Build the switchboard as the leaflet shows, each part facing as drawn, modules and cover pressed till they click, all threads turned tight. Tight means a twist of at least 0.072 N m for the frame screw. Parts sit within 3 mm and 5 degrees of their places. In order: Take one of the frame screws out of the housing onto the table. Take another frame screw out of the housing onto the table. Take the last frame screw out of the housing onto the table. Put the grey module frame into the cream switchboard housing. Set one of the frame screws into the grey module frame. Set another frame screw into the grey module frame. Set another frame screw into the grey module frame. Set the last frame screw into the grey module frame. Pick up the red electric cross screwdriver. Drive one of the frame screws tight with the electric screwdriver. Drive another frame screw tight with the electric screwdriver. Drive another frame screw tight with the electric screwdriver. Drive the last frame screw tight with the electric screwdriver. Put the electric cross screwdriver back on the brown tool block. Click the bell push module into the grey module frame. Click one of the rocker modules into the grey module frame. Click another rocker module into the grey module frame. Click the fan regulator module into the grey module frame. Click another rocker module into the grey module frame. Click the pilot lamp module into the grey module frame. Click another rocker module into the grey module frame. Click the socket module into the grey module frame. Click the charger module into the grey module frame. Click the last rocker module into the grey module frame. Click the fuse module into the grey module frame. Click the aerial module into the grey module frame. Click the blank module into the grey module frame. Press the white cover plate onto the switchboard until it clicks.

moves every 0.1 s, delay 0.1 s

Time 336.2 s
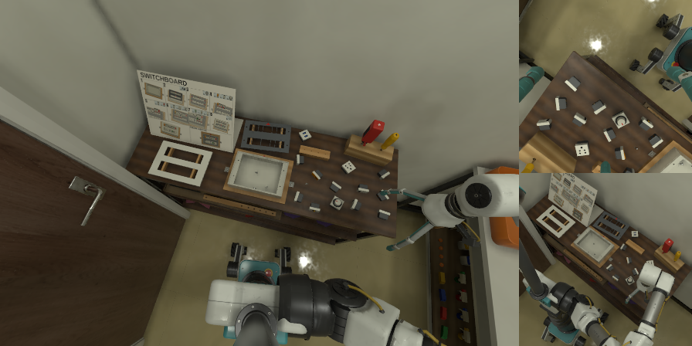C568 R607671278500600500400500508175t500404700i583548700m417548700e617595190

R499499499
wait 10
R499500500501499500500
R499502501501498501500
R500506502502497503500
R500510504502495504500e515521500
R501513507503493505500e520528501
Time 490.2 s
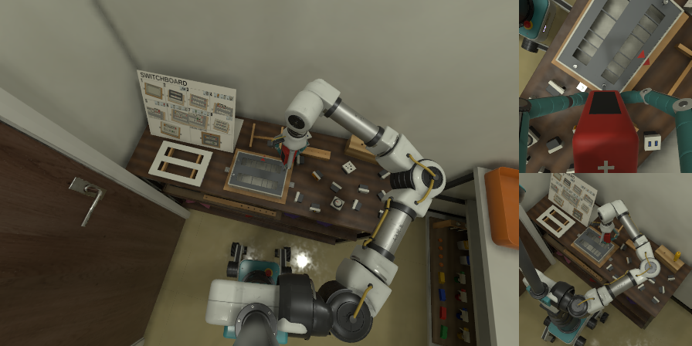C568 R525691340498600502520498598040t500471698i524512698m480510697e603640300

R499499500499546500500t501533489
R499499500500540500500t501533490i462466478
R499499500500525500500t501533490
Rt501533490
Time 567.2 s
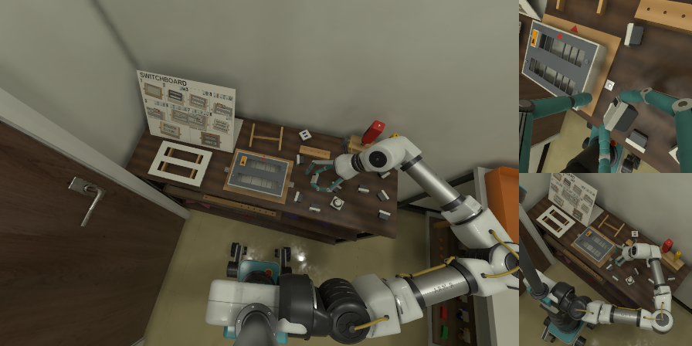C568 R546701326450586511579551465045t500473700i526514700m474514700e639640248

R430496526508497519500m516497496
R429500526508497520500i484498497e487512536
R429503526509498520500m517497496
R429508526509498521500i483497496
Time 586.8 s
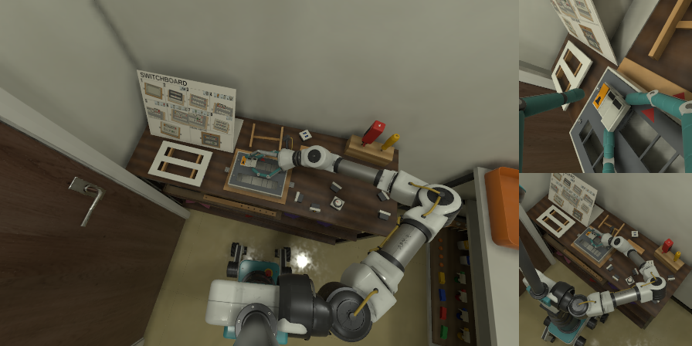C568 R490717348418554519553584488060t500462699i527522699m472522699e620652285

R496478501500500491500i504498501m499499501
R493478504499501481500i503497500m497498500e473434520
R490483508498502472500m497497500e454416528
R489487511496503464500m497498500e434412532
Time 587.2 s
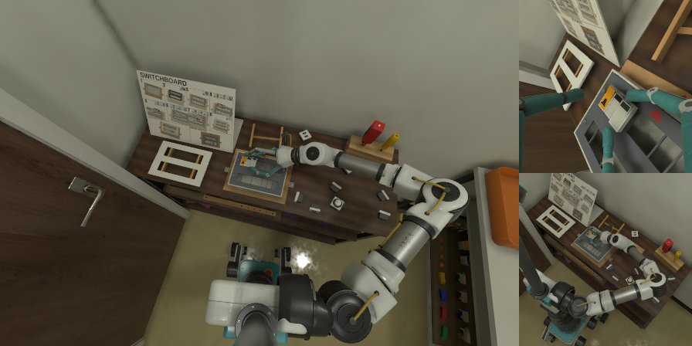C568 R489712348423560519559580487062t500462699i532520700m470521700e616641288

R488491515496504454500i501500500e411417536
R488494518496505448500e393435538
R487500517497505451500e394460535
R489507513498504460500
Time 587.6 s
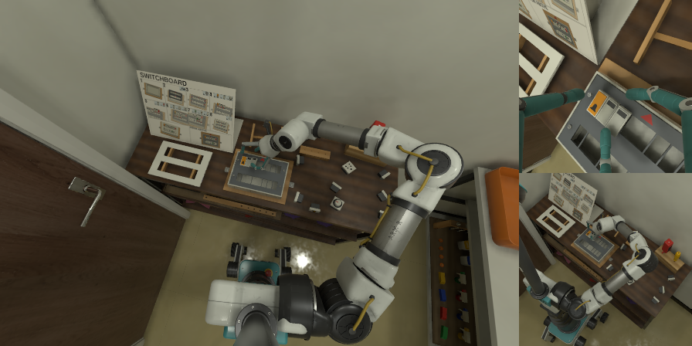C568 R488711353459590518588544483063t500462699i533519700m468519700e590613299

R493513506499503475500
R498516502
R500517499
R501518499500500499500m497502501
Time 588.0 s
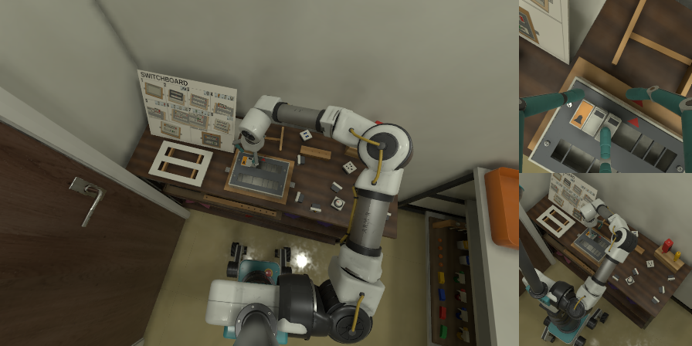C568 R489715356494598517597510478061t500462699i533519700m470517699e567608306

R500518499m496504502
R500513500m495506502
R500502500m495506504
R500493501m494507505
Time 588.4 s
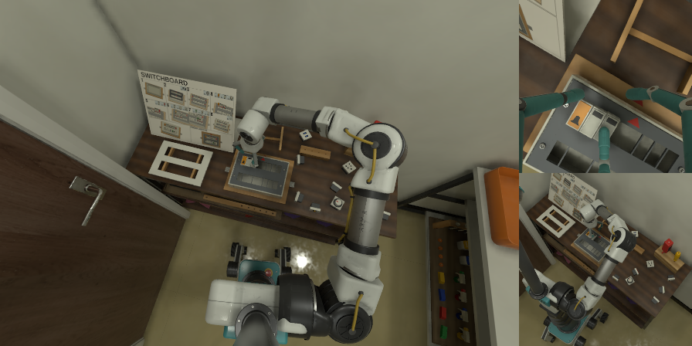C568 R489718357495599516597508478060t500462699i533519700m470515696e565610308

R499484500m493508505
R499478499m494509503
R498480497m499502500
Rm503497499
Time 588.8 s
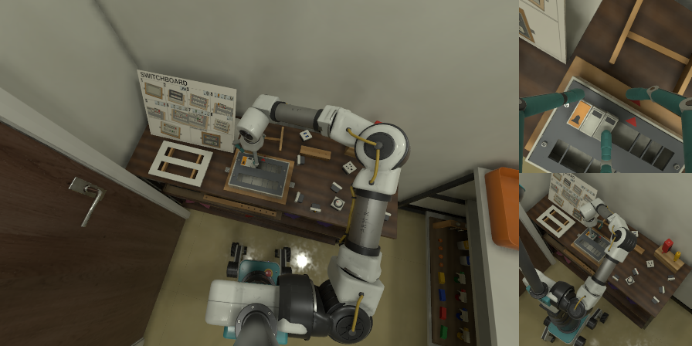C568 R489714356495598517597508478067t500462699i533519700m464523701e566607305

Rm503496498
hold
Rm501499499
hold
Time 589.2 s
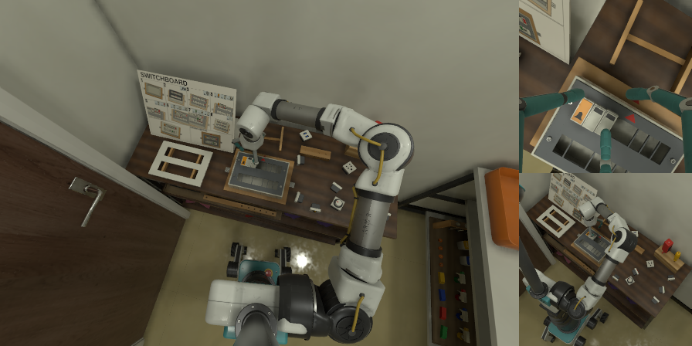C568 R489711356495598517597509478064t500462699i533519700m467519699e566606305

R502495498499499500500
R506488497498497500500
R517485492496492501500
R529487485492486503500
R545492478489480504500e556516488
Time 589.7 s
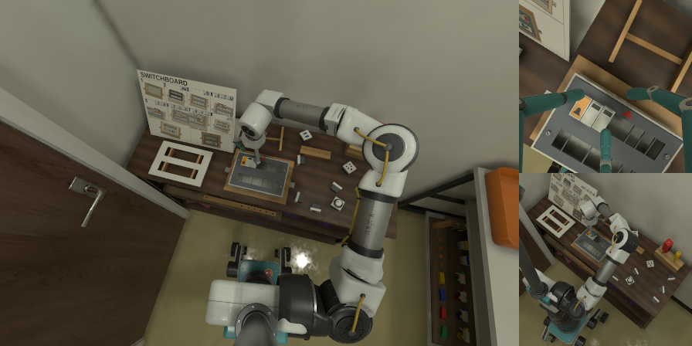C568 R491708355494599515598509481064t500462699i533519700m467519699e570606304

R557497473487477506500
R564499469487475507500
R567502466487475508500
R568504465488476509500e566533469
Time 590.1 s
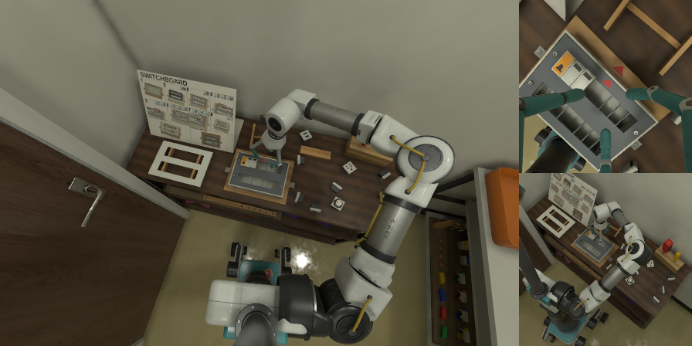C568 R506706347488599502599512501064t500462699i533519700m467519699e591612298

R568505465489477509500e560532466
R568505465490477510500e555530463
R568506465490477511500e549531461
R568507465490477512500e543530462
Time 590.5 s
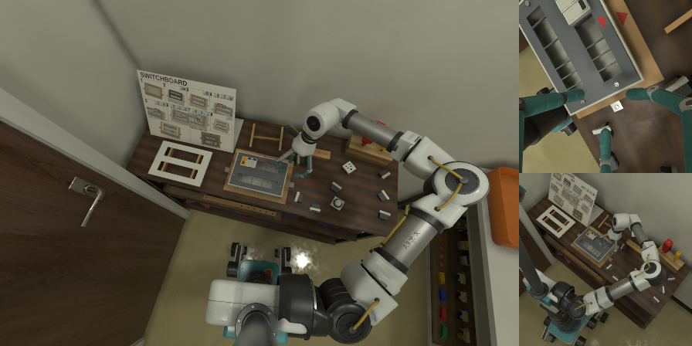C568 R531708334478596482592527529064t500462699i533519700m467519699e612623287

R567508465490478513500e538530462
R567509465491478514500e533529463
R567510465491478515500e528528465
R565512465491477517500e523526468
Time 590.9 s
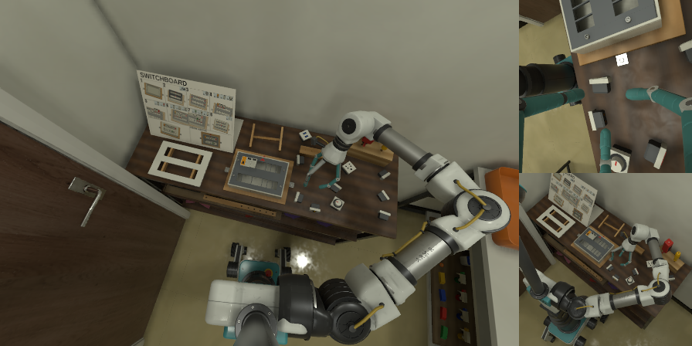C568 R553710321470589466576544547064t500462699i533519700m467519699e626632274

R562514466492477519500e517525476
R550516471493480518500
R536517478494485514500
R520513486496490509500
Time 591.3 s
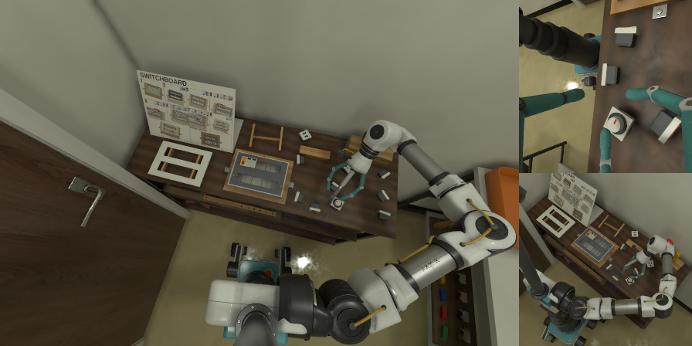C568 R574714309463578449551563559064t500462699i533519700m467519699e632641264

hold
hold
hold
R499499499
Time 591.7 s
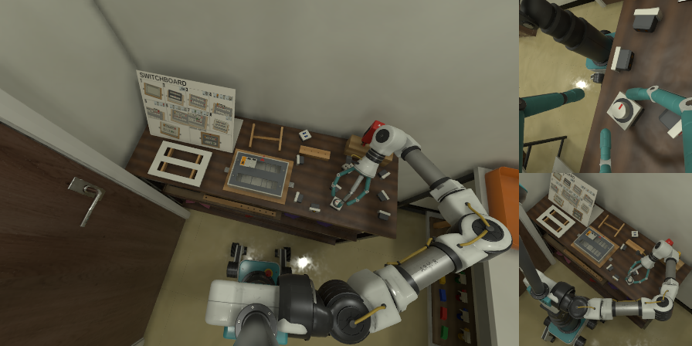C568 R579718305462573443540569561064t500462699i533519700m467519699e633644263

hold
R499501499
R498507497
R497514496
R497519495501500499500
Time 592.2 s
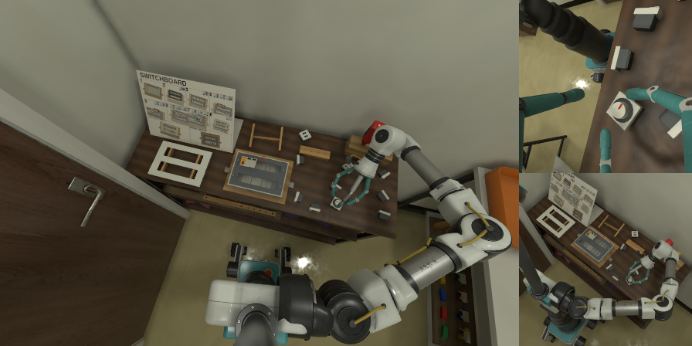C568 R579719305462573443541568561064t500462699i533519700m467519699e633644263

R497520495
R497515496
R497510496
hold
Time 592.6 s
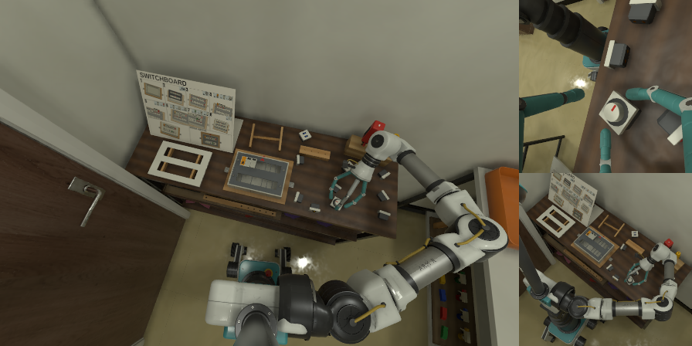C568 R579725304462574444541568561064t500462699i533519700m467519699e633646263

hold
hold
Rt500503500i497498500m502498500
Rt500509500i492496500m507496500
Rt500502500i497498500m503498500
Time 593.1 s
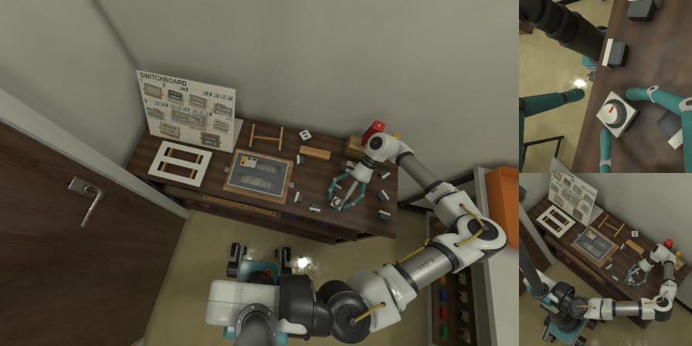C568 R578727304462574444541568561062t500462699i532518700m467519699e633647263

Rt500508498i490494497m510494498
Rt500504500i496498500m503498500
Ri500501500m499501500
Ri497500500m504500500
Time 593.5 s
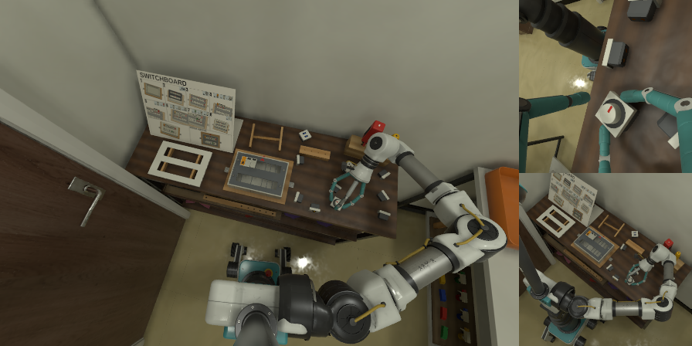C568 R578727304462574444541568561047t500472698i527514699m472514699e633647263

Rt500506498i488494497m512494497
Rt500512496i480489494m520489494
Rt500513496i479489494m522489494
Rt500507498m521492494
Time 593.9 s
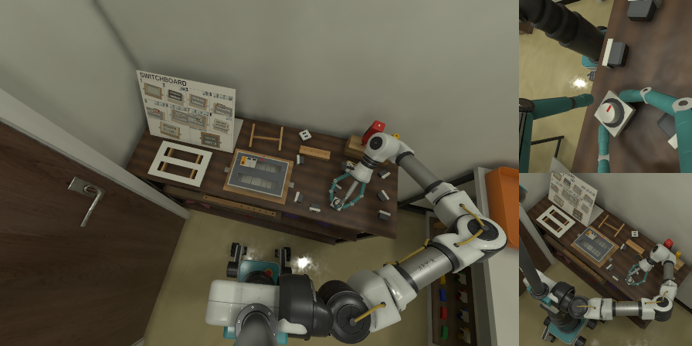C568 R578727304462574444541568561040t500478697i526511699m473511699e633647263

Rt500489504i498506502m503505502
Rt500486505m503506502
Ri497508501m504507501
Rt500498500i495504499m506503499
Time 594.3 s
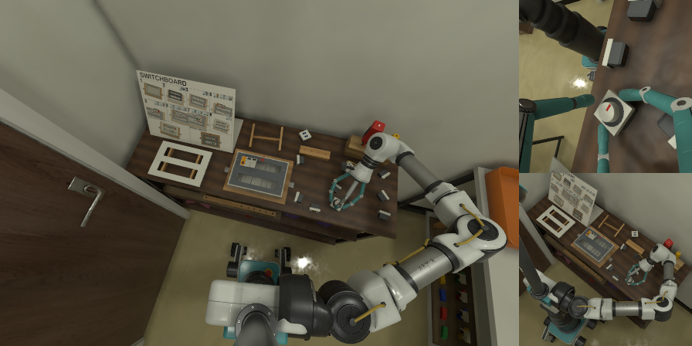C568 R578727304462574444541568561045t500474699i527513701m473514700e633647263

Rt500502499m506501499
Ri494501499m507500499
Ri493500499m507499499
Ri493499499m508499499
R499493500i492499498
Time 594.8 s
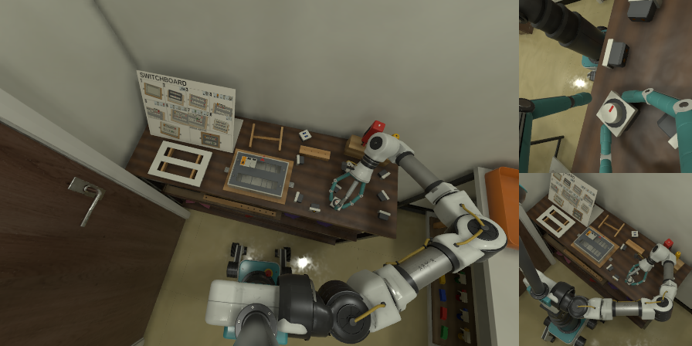C568 R578726304462574444541568561047t500472699i527516700m473516700e633647263

R498484500i491499498m509498498
R490473503501506498500i491498498e502491494
R480465507503514496500i490498498m510497498e503486491
R464463515504521494500i490497498m510497498
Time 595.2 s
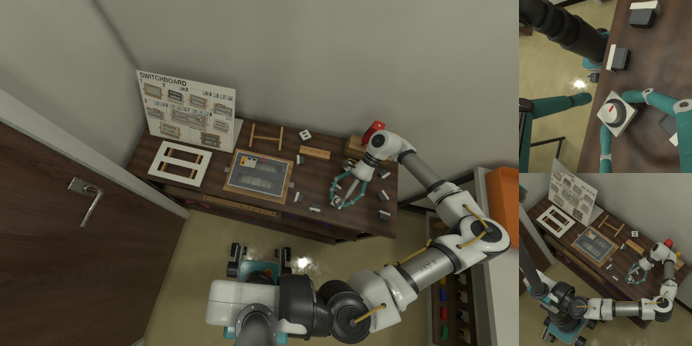C568 R577721304461574446544567560047t500472699i527516700m474516700e634646262

R450465522505525493500i489497497m511496497
R439471528505527494500i489496497
R432476531504527496500i488496497e492490515
R430481533504526498500m512497497e489489520
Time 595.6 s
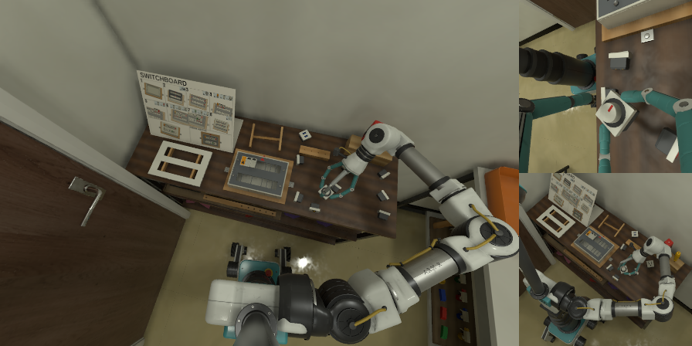C568 R560711314454580462564559548046t500472699i526514700m474514700e634641262

R428485534503526499500i487497497e486488524
R428489534503525500500m513498497e484489526
R427492534502525502500i486497497e482491528
R427495534502526503500m514498497e480491529
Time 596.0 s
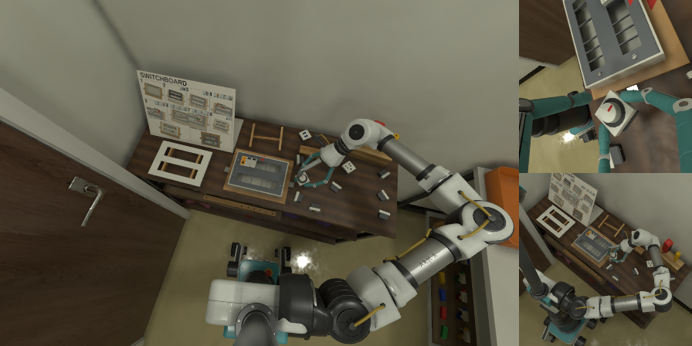C568 R536707326447582479577557529045t500472699i526514699m474513700e629636270

R427498534502527504500i485497497
R429501533501528506500m515498497
R432505531501530508500i484497497
R444511525501529509500e483499520
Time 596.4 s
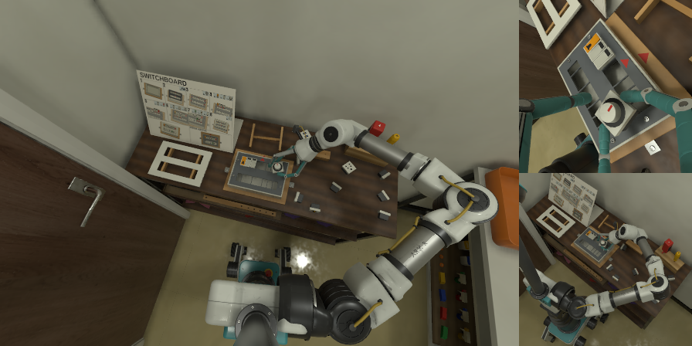C568 R511706339440580497580560505045t500472699i526514700m474513700e621632280

R460515517501525508500i483497497m516498497
R477514509500518507500
R489509504i483497497m517498497
Ri482497496
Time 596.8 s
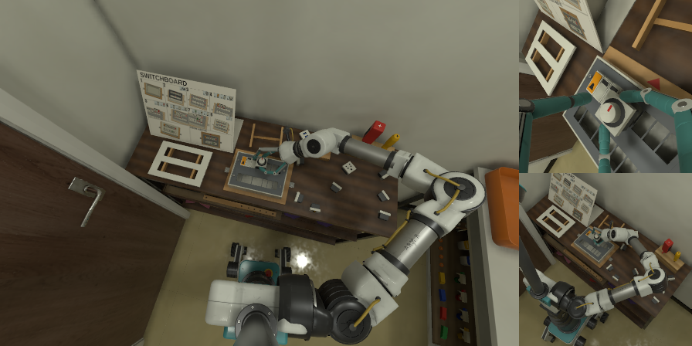C568 R498710346435574514573567484045t500472699i526514700m474514700e616631286

Rm518498496
Rm519498496
Ri481497496
Rm520498495
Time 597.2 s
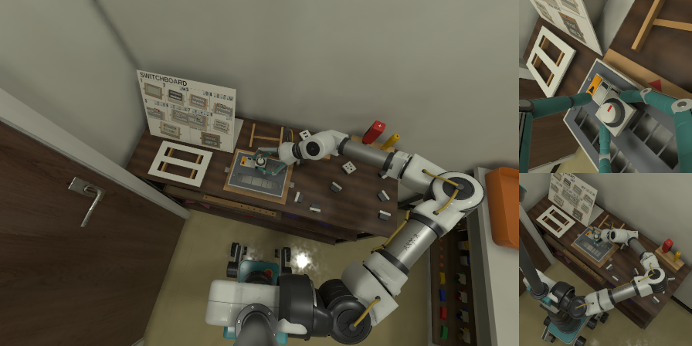C568 R497711346434574515572568482045t500472699i526514700m474514700e616632286

R500503499
R500506499i480497495m520497495
R500509499m521497495
R500510499i479497495m521496495
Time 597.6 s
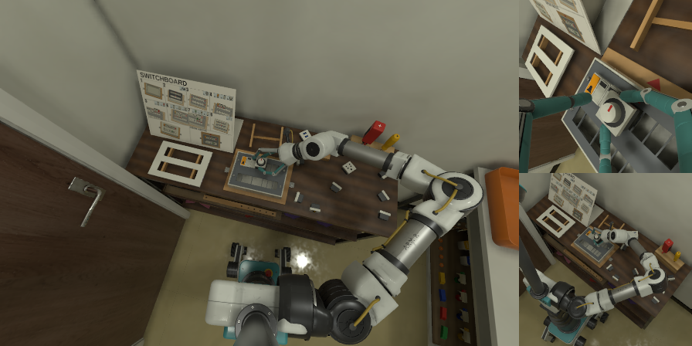C568 R498712346434574515572568483045t500472699i526514700m474515700e616633286

R500510499501500500500
R499511499i478497494m522496494
R499509499
R499508499t500496500i481499494m519498494
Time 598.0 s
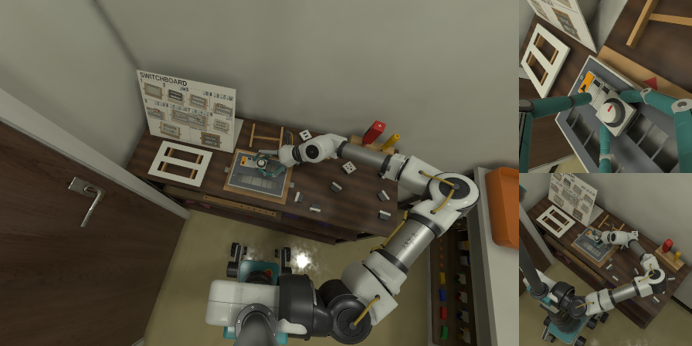C568 R498716346434574516572568483045t500472699i526514700m474515700e616635287

Rt500491500i487503495m513501495
Rt500491500i489504496m511503496
Rt500494500i490504497m510503497
Ri491504498m509503498
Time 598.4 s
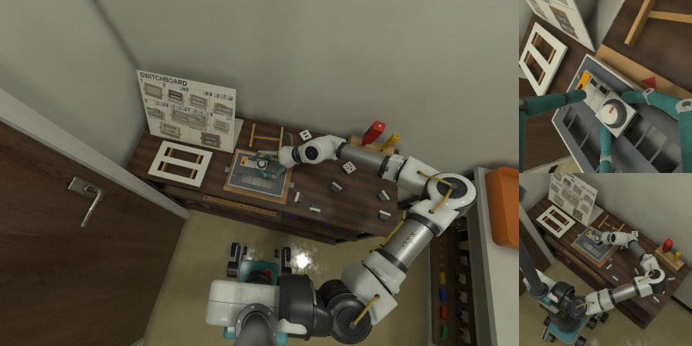C568 R498718346434573516571568483053t500463699i526516698m474516698e616636287

Ri492504498m508503498
Ri493504498m507503498
Ri495504499m505503499
Ri496504499m504503499
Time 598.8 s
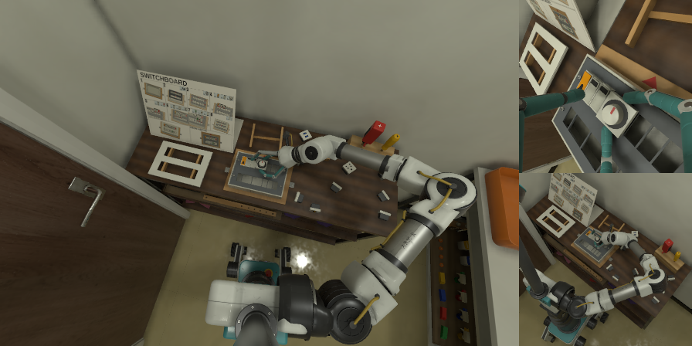C568 R498718346434573516571568483055t500462699i527518698m473517698e616636287

Ri497503500m503503500
R500499499i498503500m502503500
R499498499i499502501m501503501
Ri500501501m500502501
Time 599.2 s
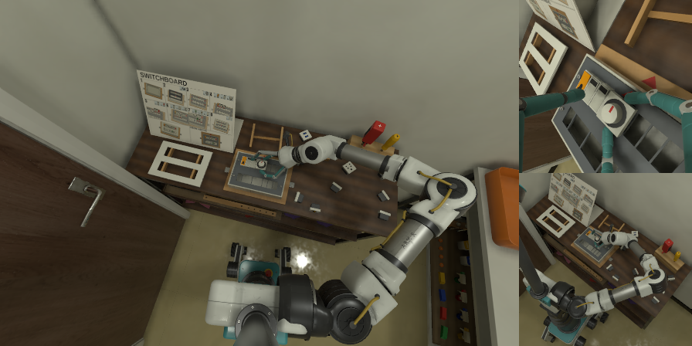C568 R498718346434573516571568483058t500462699i527520698m473519698e616636287

Ri501501501m500502501
Ri502500500m499501500
Ri502500500m498501500
Ri503500500m497500500
